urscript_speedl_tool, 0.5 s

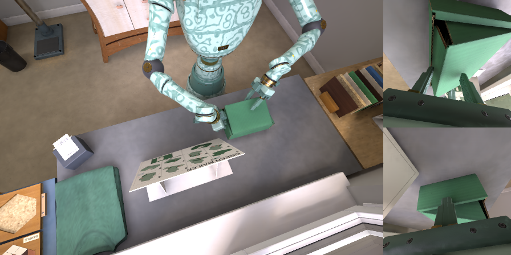R 164 793 340, 53 84 13, -26 1 97, 0. L 298 762 436, -41 82 -41, 26 -32 -91, 57. Base. Camera 872, 0 93 37, 100 0 0

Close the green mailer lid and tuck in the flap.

speedl(in_tool([0.000, 0.000, 0.000, 0.00, 0.00, 0.00]), a=5) # right
rq_move(254) # right
speedl(in_tool([0.004, -0.016, 0.010, 0.50, 0.01, -0.28]), a=5) # left
rq_move(113) # left
set_base([0.000, 0.000, 0.000])
